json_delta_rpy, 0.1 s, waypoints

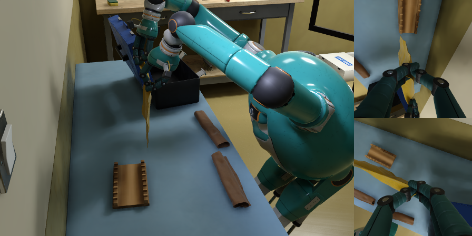R 557 -145 303, 31 17 -93, 41 -91 -3, 0, tips 0 -1 144, 12 -2 146, -12 3 148. L 554 65 305, 35 -35 -87, 93 -1 37, 0, tips 0 3 144, 12 5 144, -12 -6 148. Base. Camera 688 1076 788, -18 -84 -51, -98 21 0

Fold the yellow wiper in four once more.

{"right": {"position": {"x": -9.1, "y": -4.1, "z": -2.0}, "rotation": {"roll": -0.2, "pitch": 0.0, "yaw": 0.3}, "thumb": {"thumb_x": 0.0, "thumb_y": 17.0, "thumb_z": -10.3}, "index": {"index_x": 0.0, "index_y": -13.5, "index_z": -7.5}, "middle": {"middle_x": 0.0, "middle_y": -19.3, "middle_z": -11.0}}, "left": {"position": {"x": -8.7, "y": -2.2, "z": -2.0}, "rotation": {"roll": 0.5, "pitch": 1.0, "yaw": 0.5}, "thumb": {"thumb_x": 0.0, "thumb_y": -19.5, "thumb_z": -11.9}, "index": {"index_x": 0.0, "index_y": 10.8, "index_z": -6.0}, "middle": {"middle_x": 0.0, "middle_y": 21.0, "middle_z": -10.9}}, "base": {"forward": 0.1, "left": 0.3, "turn_left": 0.0}}
